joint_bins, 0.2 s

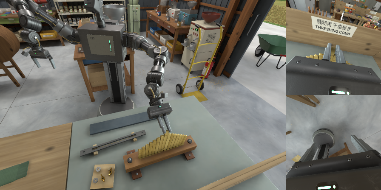R joints -24 144 28 128 -51 32 165, 409 -333 270, 0 0 -100, 0 -100 0, 110. L joints 95 42 -105 58 -19 -33 113, 850 529 265, 88 38 -30, 39 -92 -1, 15. Torso joints 709. Base. Camera 1182 439 769, -74 -5 -67, -9 100 3

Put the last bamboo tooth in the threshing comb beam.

128 128 128 128 128 128 128 255 126 128 128 127 130 128 127 0 128 128 128 128
